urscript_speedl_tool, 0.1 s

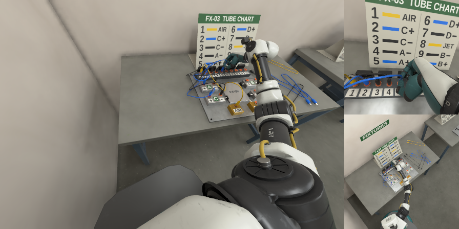R 350 411 638, -46 88 7, 14 0 99, 0, tips 18 33 106, 19 52 108, 6 44 74, -10 41 66, -21 39 60. Base. Head -27 48. Camera 487, 6 84 55, 100 -7 0

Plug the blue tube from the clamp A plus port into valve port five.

speedl(in_tool([0.000, 0.001, 0.009, 0.00, 0.00, 0.00]), a=5)
rq_move(255)
set_thumb([0.004, 0.020, -0.004])
set_index([0.012, -0.009, -0.007])
set_middle([0.000, 0.000, 0.000])
set_ring([0.000, 0.000, 0.000])
set_little([0.000, 0.000, 0.000])
set_base([0.000, 0.000, 0.00])
set_head([0.00, 0.00])
